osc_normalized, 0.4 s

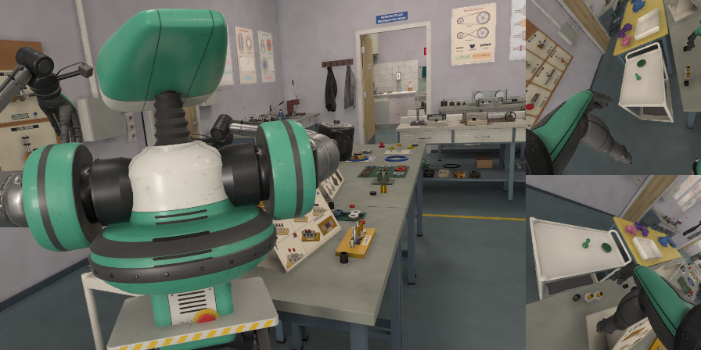R 541 -89 282, 0 0 -100, 99 12 0, 84, tips 15 -3 125, 24 96 126, 6 97 126, -10 40 66, -21 39 60. L 387 279 487, 0 0 -100, -100 0 0, 96, tips 15 12 123, 21 -106 124, 4 -106 125, -13 -107 122, -28 -104 102. Base. Camera -728 -43 584, 96 -15 -22, -17 -98 -9

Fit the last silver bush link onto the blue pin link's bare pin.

[0.423, -0.131, -0.222, 0.003, 0.001, -0.449, -0.75, 0.000, 0.000, 0.000, 0.000, 0.000, 0.000, 0.000, 0.000, 0.000, 0.000, 0.000, 0.000, 0.000, 0.000, 0.000, 0.000, 0.000, 0.000, 0.000, 0.000, 0.000, -1.00, 0.000, 0.000, 0.000, 0.000, 0.000, 0.000, 0.000, 0.000, 0.000, 0.000, 0.000, 0.000, 0.000, 0.000, 0.000, 0.000, 0.000, 0.000]
